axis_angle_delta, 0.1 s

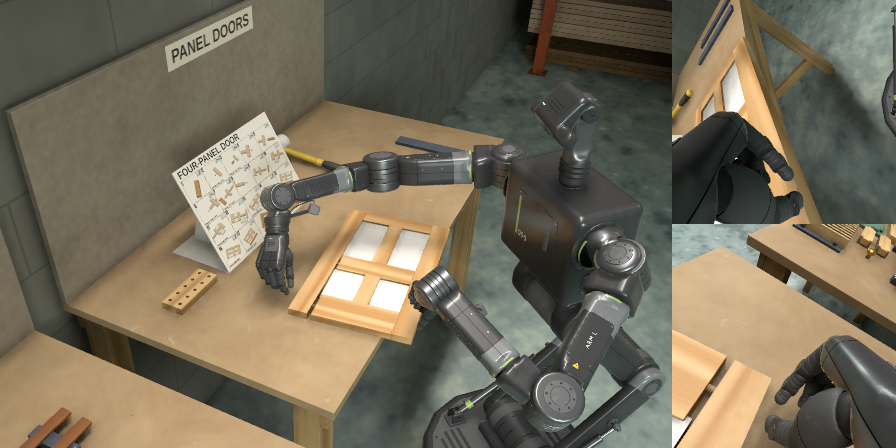R 635 -184 50, -21 16 -97, 61 79 0, 4, tips 15 33 124, 16 60 125, 6 44 74, -10 40 66, -22 40 59. L 370 31 50, 20 -16 -97, 61 79 -1, 3, tips 15 -33 124, 16 -60 126, 6 -44 74, -10 -40 66, -21 -39 60. Base. Camera 935 1035 1100, -27 -78 -57, -95 32 1

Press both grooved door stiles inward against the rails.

right position: -0.1 0.0 -1.4; gripper: 0.4; thumb: 0.0 0.0 0.1; index: 0.0 0.1 0.0; middle: 0.0 0.0 0.0; ring: 0.0 0.0 0.0; little: 0.0 0.0 0.0
left position: 0.0 0.0 -1.4; gripper: 0.4; thumb: 0.0 0.0 0.0; index: -0.1 0.0 0.0; middle: 0.0 0.0 0.0; ring: 0.0 0.0 0.1; little: 0.0 0.0 0.0
base: 0.0 0.0 0.0
